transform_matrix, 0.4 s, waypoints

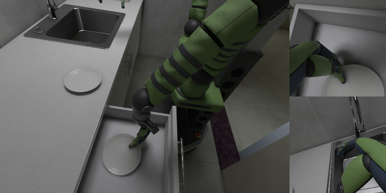R 570 -61 1114, 24 74 -63, 96 -29 1, 118, tips 15 -28 141, 23 110 144, 6 110 144. L 344 563 807, 41 41 -81, 58 57 59, 0, tips 20 -37 145, 23 -52 144, 6 -50 144. Camera 325 818 1417, -1 -65 -76, -99 -11 10
right matrix: 0.176 0.956 0.235 0.570 0.608 -0.293 0.737 -0.061 0.774 0.014 -0.633 1.114; gripper: 0.118; thumb: 0.015 -0.028 0.141; index: 0.023 0.110 0.144; middle: 0.006 0.110 0.144
left matrix: -0.705 0.576 0.414 0.344 0.709 0.570 0.415 0.563 0.002 0.586 -0.810 0.807; gripper: 0.000; thumb: 0.020 -0.037 0.145; index: 0.023 -0.052 0.144; middle: 0.006 -0.050 0.144

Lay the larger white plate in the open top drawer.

right matrix: 0.175 0.956 0.236 0.569 0.608 -0.293 0.738 -0.061 0.774 0.014 -0.633 1.114
left matrix: -0.705 0.579 0.409 0.345 0.709 0.576 0.408 0.563 0.000 0.578 -0.816 0.790; thumb: 0.019 -0.040 0.147; index: 0.020 -0.038 0.138; middle: 0.006 -0.049 0.143
